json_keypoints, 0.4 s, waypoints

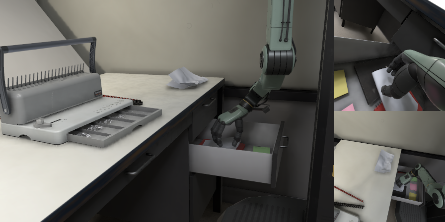R 270 -162 87, 10 6 -99, 82 56 12, 46, tips 19 24 148, 27 89 150, 5 88 150, -16 89 145. Camera -13 1172 619, 37 -89 -27, -92 -38 -3
{"arm": {"points": [257.7, -169.7, 205.9, 243.1, -180.5, 82.8, 297.3, -143.9, 90.8], "thumb": [19.3, 23.6, 148.5], "index": [26.9, 88.9, 149.8], "middle": [4.8, 88.4, 150.1], "ring": [-16.5, 89.2, 145.2]}}

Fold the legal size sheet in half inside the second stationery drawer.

{"arm": {"points": [257.2, -148.8, 206.6, 244.9, -159.3, 83.1, 295.3, -117.5, 92.3], "thumb": [19.4, 23.4, 148.5], "index": [26.9, 88.9, 149.7], "middle": [4.8, 87.7, 150.1], "ring": [-16.4, 88.4, 145.1]}}
